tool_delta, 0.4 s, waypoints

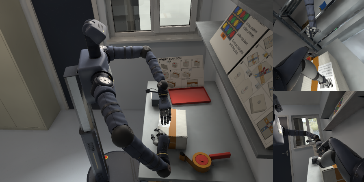R 36 864 801, -40 27 88, 56 -68 47, 8, tips 15 30 124, 16 63 125, 6 43 74, -10 41 66, -21 39 60. L 104 918 978, 2 97 -26, 3 26 97, 96, tips 15 12 123, 22 -105 124, 4 -106 125, -12 -107 122, -28 -104 102. Base. Camera 1095, -4 57 82, 100 8 0

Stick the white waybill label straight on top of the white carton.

R501500502500499500501t500499500i500500500m500500500l500500500 L551525482514479524499i500500500m500500500r500500500l499500501 B500500500
